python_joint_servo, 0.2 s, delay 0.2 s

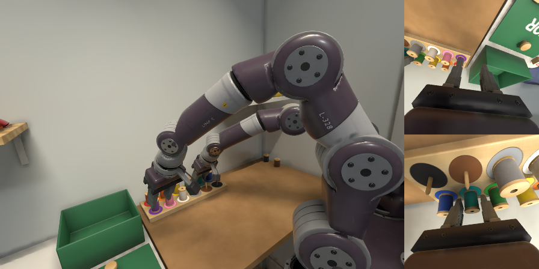R joints -38 39 23 54 -32 38 56, 594 133 851, 56 2 -83, -5 100 0, 41. L joints 33 -9 26 107 20 32 -37, 413 374 942, 46 9 -88, -18 98 1, 41. Torso joints 541. Base. Camera -58 519 1246, 81 -52 -25, -55 -83 -7
right.servo_j([-0.658, 0.689, 0.408, 0.945, -0.550, 0.669, 0.975])
right.gripper.move(0.041)
left.servo_j([0.581, -0.154, 0.450, 1.867, 0.344, 0.550, -0.654])
left.gripper.move(0.041)
torso.move(0.541)
base.move(0.000, 0.000, 0.000)

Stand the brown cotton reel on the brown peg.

right.servo_j([-0.677, 0.529, 0.437, 1.056, -0.547, 0.693, 0.981])
